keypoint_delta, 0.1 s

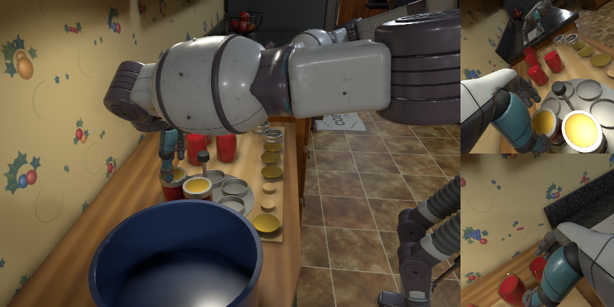R -36 404 1105, -61 58 -53, -66 0 75, 78, tips 21 9 153, 30 107 154, 6 107 154. L -154 409 672, -2 100 2, -3 2 -100, 72, tips 22 -12 153, 34 -104 155, 8 -105 155. Base. Camera 551, -2 50 87, 100 4 0

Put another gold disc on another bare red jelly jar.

R500499500497501504503501497t500500500i500500500m500500500 L515467494510501492487501507t500504500i500497500m500497500 B500500500
